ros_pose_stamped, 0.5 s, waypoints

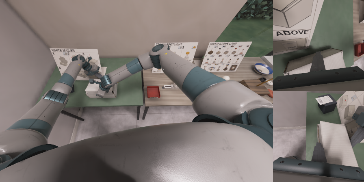R 522 238 101, 19 50 -84, 93 -36 0, 0. L 697 210 66, -7 -42 -91, -15 -89 43, 0. Base. Camera 121 -9 784, 48 -9 -88, -18 -98 0
right_pose: {position: {x: 0.5218, y: 0.2383, z: 0.1009}, orientation: {x: -0.791, y: -0.544, z: -0.230, w: 0.160}}
right_gripper: {position: 0.0000}
left_pose: {position: {x: 0.6968, y: 0.2096, z: 0.0660}, orientation: {x: 0.972, y: -0.083, z: -0.017, w: 0.217}}
left_gripper: {position: 0.0000}
base: {forward: 0.0000, left: 0.0000, turn_left: 0.000}

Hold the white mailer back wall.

right_pose: {position: {x: 0.5107, y: 0.2387, z: 0.1583}, orientation: {x: -0.794, y: -0.542, z: -0.230, w: 0.153}}
left_pose: {position: {x: 0.6956, y: 0.2100, z: 0.0655}, orientation: {x: 0.972, y: -0.083, z: -0.020, w: 0.217}}
left_gripper: {position: 0.0002}
base: {forward: -0.0001, left: 0.0000, turn_left: 0.000}
